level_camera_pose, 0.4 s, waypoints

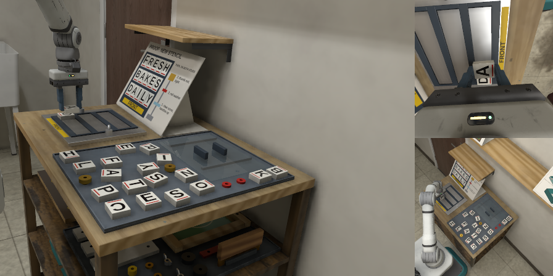R -427 359 1170, 0 100 0, -78 0 -63, 47. Base. Camera 434, 3 35 94, 100 -9 0
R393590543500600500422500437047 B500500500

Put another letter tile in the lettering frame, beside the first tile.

R392594546500600500420500440039
